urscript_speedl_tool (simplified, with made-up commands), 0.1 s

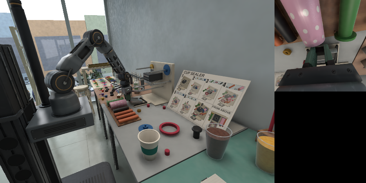R -105 385 991, 7 100 2, -41 1 91, 23. Base. Camera 452, -2 32 95, 100 7 0

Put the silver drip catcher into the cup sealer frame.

speedl(in_tool([-0.013, -0.001, 0.056, 0.00, -0.45, 0.00]), a=5)
rq_move(220)
set_base([0.000, 0.000, 0.00])
